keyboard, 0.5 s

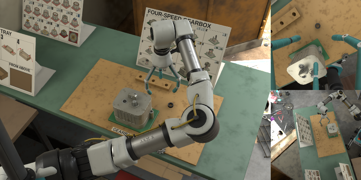R 43 986 839, 0 100 0, 3 0 -100, 97, tips 0 -52 199, 47 27 200, -50 29 200. Base. Camera 1157, -5 77 64, 100 7 0

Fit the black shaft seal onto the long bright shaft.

> d24 f93 w8 q2 x43 thumb 0 20 0 index -17 -9 0 middle 16 -9 0
